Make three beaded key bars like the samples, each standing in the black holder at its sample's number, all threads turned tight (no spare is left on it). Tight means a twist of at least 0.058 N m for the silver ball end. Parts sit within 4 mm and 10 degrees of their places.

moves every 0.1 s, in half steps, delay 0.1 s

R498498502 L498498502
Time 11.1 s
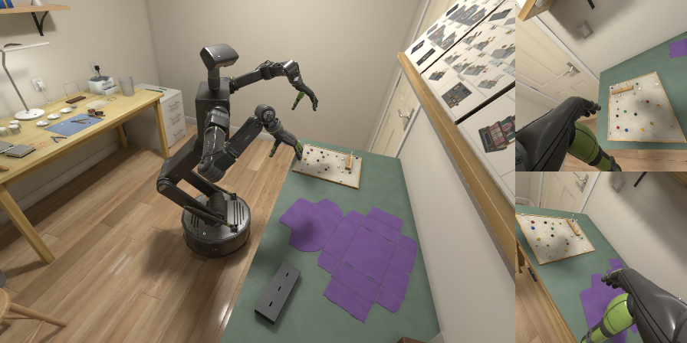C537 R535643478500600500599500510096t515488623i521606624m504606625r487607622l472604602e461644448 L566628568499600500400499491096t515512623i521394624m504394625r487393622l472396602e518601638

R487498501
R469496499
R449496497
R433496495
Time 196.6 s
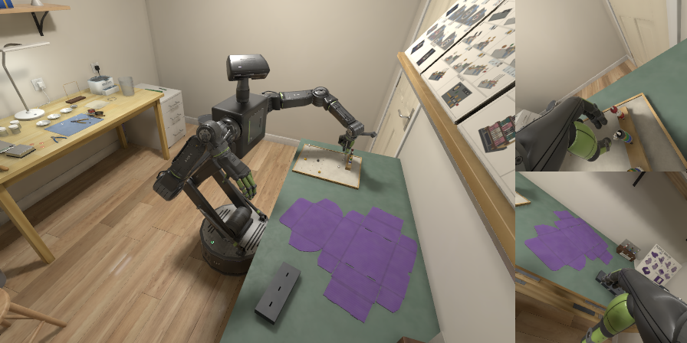C537 R489643420500600500590500456096t515488623i521606624m504606625r487607622l472604602e423655431 L637689563500600500484501401022t515472624i523434625m507434626r490460566l479461559e592622599

hold
hold
L498498502
hold
hold
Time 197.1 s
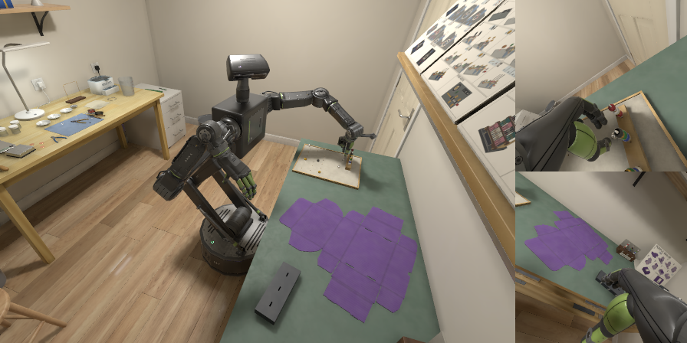C537 R489643420500600500590500456096t515488623i521606624m504606625r487607622l472604602e423655431 L637689563500600500484500401022t515472624i523434625m507434626r490460566l479461559e592622599

hold
L501518504
L501538504
L500544502
L500538502
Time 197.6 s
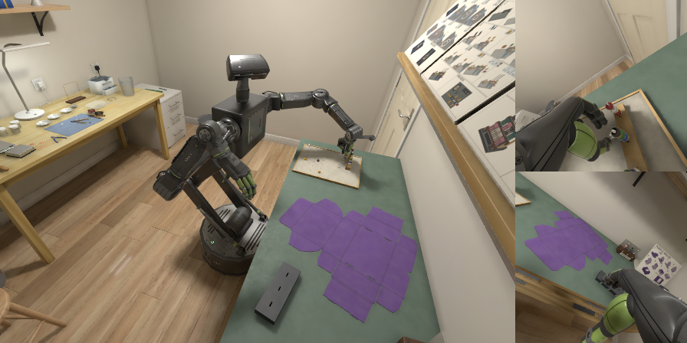C537 R489643420500600500590500456096t515488623i521606624m504606625r487607622l472604602e423655431 L637696563500600500484500401022t515472624i523434625m507434626r490460566l479461559e592626598

L500530502
L499520504
L499510504
hold
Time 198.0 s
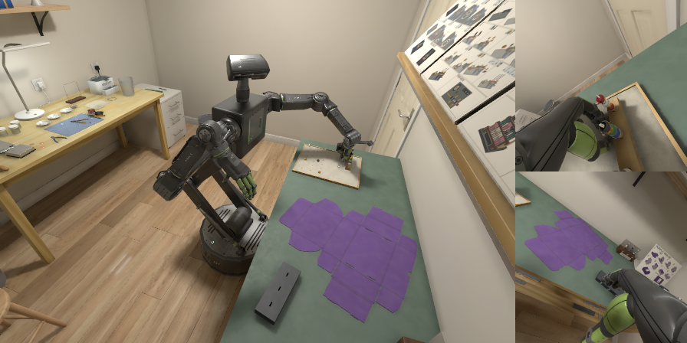C537 R489643420500600500590500456096t515488623i521606624m504606625r487607622l472604602e423655431 L637700563500600500484500401022t514472624i523434625m507434625r490460566l479461559e593628598

Lt501500500
hold
Lt501496500i500504500m499505500
hold
Li500504500m500505500
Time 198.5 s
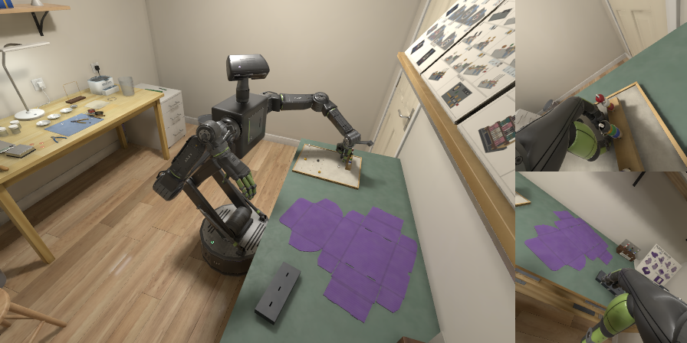C537 R488643420501600500590500456096t515488623i521606624m504606625r487607622l472604602e423655431 L637700563500600500484500401017t515470624i523438625m506439625r490460566l479461559e593628598

Lt500495500i500504500m500505500
Li500504500m500505500
Lt500495500i500504500m500506500
Lt500494500i500504500m500506500
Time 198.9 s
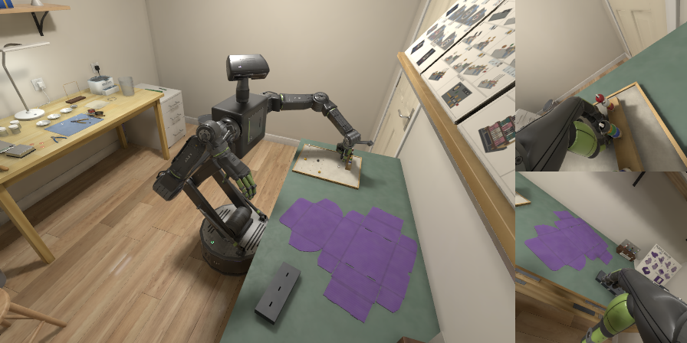C537 R488643420501600500590500456096t515488623i521606624m504606625r487607622l472604602e423655431 L637700563501600500484500401010t515468625i523442625m506444626r490460566l479461559e593628598

Lt500499499i500505500m500500499
Lt500496499i500501500m500502499
Lt501492498i500501499m500504498r500500499
Lt501489497i499502498m500505498r500500497l500500497
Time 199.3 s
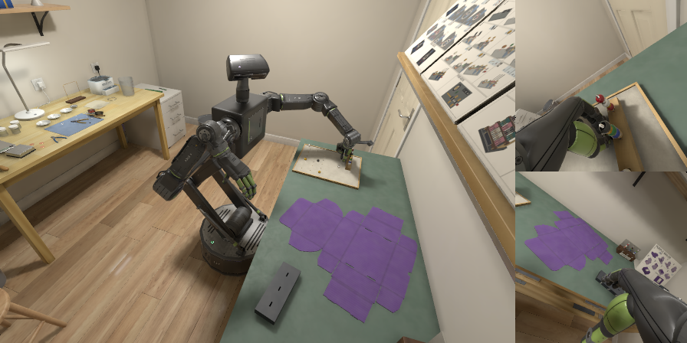C537 R488643420501600500590500456096t515488623i521606624m504606625r487607622l472604602e423655431 L637700563501600500484500401008t515468625i524444625m506445626r490460566l479461559e593628598

hold
Lr500500497
Lr500500497l501499498
Ll501499498
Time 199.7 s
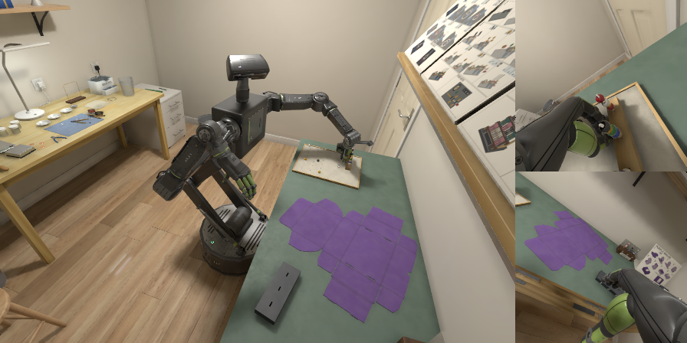C537 R488643420501600500590500456096t515488623i521606624m504606625r487607622l472604602e423655431 L637700563501600500484500401007t515466624i523443625m506445625r490460561l479460555e593628598

Lr500500497l500499498
hold
L499494504r500499498l500499498
L499480504
L500458502e497472503
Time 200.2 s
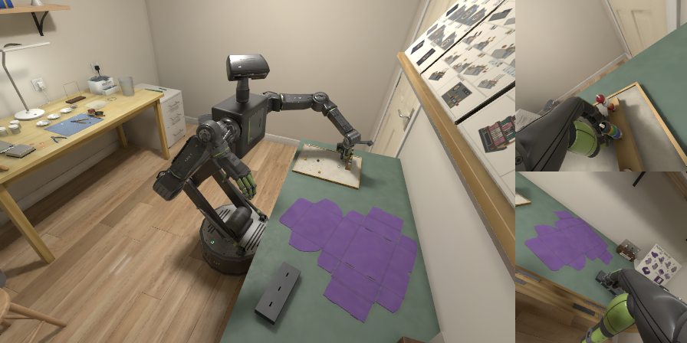C537 R489643420500600500590500456096t515488623i521606624m504606625r487607622l472604602e423655431 L637698563500600500484500401007t515466624i523443625m506445625r490459559l478459553e592627598

L498440500r500499499
L500424500
L502422500500504500500
L507440495500522500500
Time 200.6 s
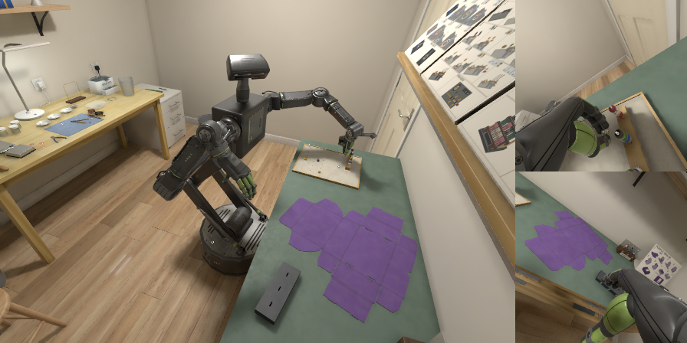C537 R489643420500600500590500456096t515488623i521606624m504606625r487607622l472604602e423655431 L638685563500600500483500402007t515466624i523443625m506445625r490458558l479459552e592620600

L510464490500542500500
L516480485500556500500e494480519
L518484484500562500500e493480523
L518486482500564500500e492484527
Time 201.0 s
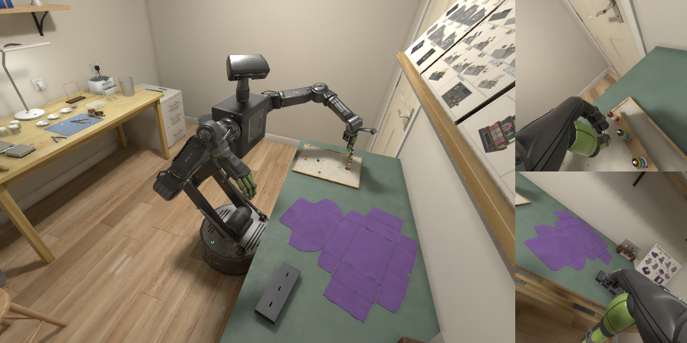C537 R489643420500600500590500456096t515488623i521606624m504606625r487607622l472604602e423655431 L641679560500600500448500415007t515466624i523443625m506445625r490458558l479459552e590615604

L518488484500562500500
L515492487500550500500
L510496492498536500500
L505500495498518500500
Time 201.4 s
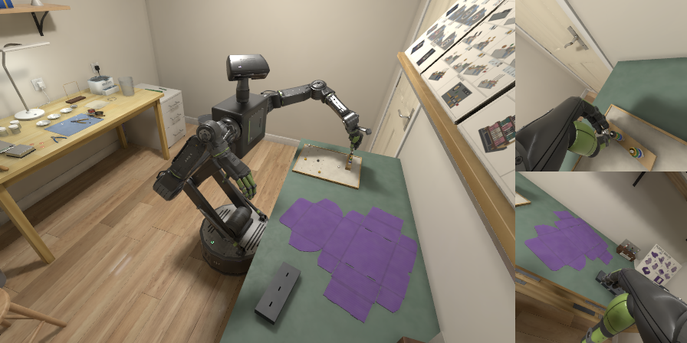C537 R489643420500600500590500456096t515488623i521606624m504606625r487607622l472604602e423655431 L644677556500600500419500441007t515466624i523443625m506445625r490458558l479459552e589614609

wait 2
L498498502
hold
L499498504
hold
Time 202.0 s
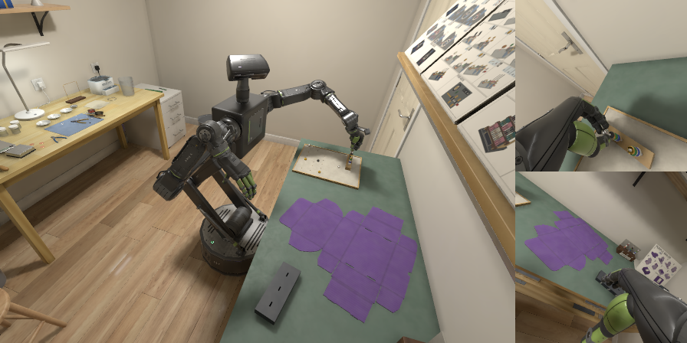C537 R489643420500600500590500456096t515488623i521606624m504606625r487607622l472604602e423655431 L644678556500600500419500442007t515466624i523443625m506445625r490458558l479459552e589615609

Lt499492498
L500500502
L499506504
L497514505
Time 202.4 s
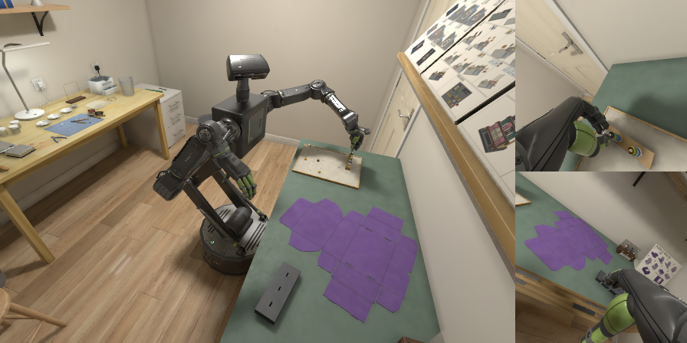C537 R489643420500600500590500456096t515488623i521606624m504606625r487607622l472604602e423655431 L644678556500600500419500442007t515466625i523443625m506445626r490458558l479459552e589615610

L497516503
L500512502
hold
L500500502
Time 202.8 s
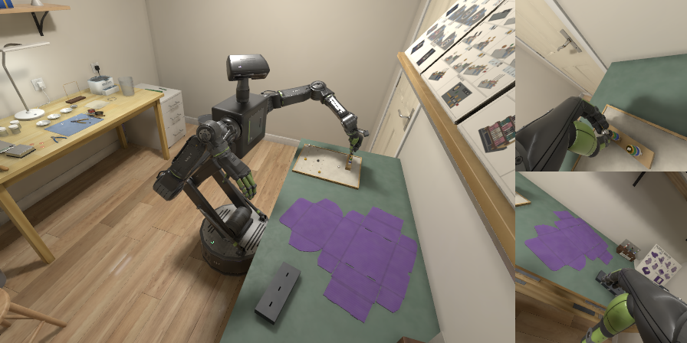C537 R489643420500600500590500456096t515488623i521606624m504606625r487607622l472604602e423655431 L644681556500600500419500442007t515466625i523443625m506445626r490458558l479459552e589616610

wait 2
L500500502
L500502502500508500500
L500502502500542500500e490498537
L499500504500580500500
